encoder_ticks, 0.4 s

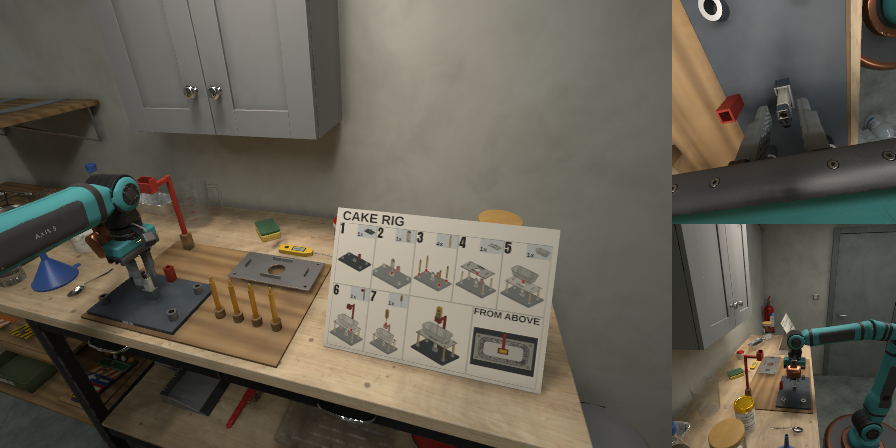R joints 0 -14 110 0 84 -80, 511 -3 88, 0 0 -100, -98 18 0, 29. Base. Camera -114 -593 611, 86 14 -49, 14 -99 -5
2053,1887,3304,2050,2999,1134,29,0,0,2048

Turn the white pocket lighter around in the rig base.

2053,1886,3315,2050,2987,1135,22,0,0,2048
